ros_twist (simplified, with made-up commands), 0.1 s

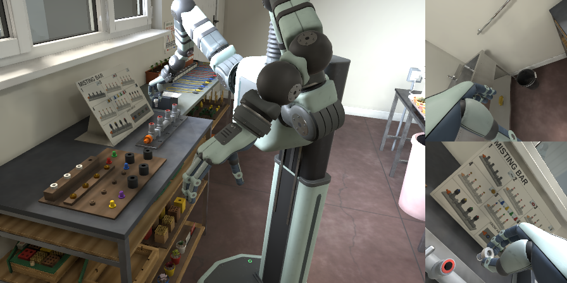R 223 -646 163, 1 -1 -100, 72 -70 2, 13, tips 12 24 105, 20 51 106, 5 50 105, -8 35 47. L 408 352 344, 0 0 -100, -100 0 0, 81, tips 13 10 103, 18 -89 104, 3 -89 105, -11 -90 102. Base. Camera 631 789 662, -40 -81 -43, -91 42 5

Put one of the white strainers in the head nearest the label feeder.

right_twist: {linear: {x: -0.187, y: -0.147, z: 0.012}, angular: {x: -0.05, y: -0.05, z: -0.39}}
right_gripper: {position: 0.001}
right_thumb: {thumb_x: 0.000, thumb_y: 0.000, thumb_z: 0.000}
right_index: {index_x: 0.000, index_y: 0.000, index_z: 0.000}
right_middle: {middle_x: 0.000, middle_y: 0.000, middle_z: 0.000}
right_ring: {ring_x: 0.000, ring_y: 0.000, ring_z: 0.000}
left_twist: {linear: {x: 0.000, y: 0.000, z: 0.000}, angular: {x: 0.00, y: 0.00, z: 0.00}}
left_gripper: {position: 0.081}
left_thumb: {thumb_x: 0.000, thumb_y: 0.000, thumb_z: 0.000}
left_index: {index_x: 0.000, index_y: 0.000, index_z: 0.000}
left_middle: {middle_x: 0.000, middle_y: 0.000, middle_z: 0.000}
left_ring: {ring_x: 0.000, ring_y: 0.000, ring_z: 0.000}
cmd_vel: {linear: {x: 0.000, y: 0.000}, angular: {z: 0.00}}
